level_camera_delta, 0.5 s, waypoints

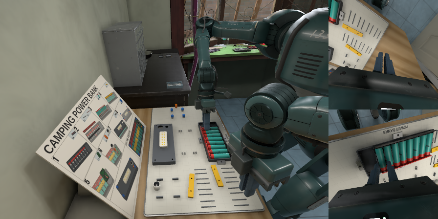R 153 462 614, 1 96 -28, 2 -28 -96, 21. L 163 361 248, 1 100 0, 33 0 -94, 6. Base. Camera 499, -3 52 85, 100 5 0

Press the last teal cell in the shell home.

R500499499508500500501 L500500500500500500502
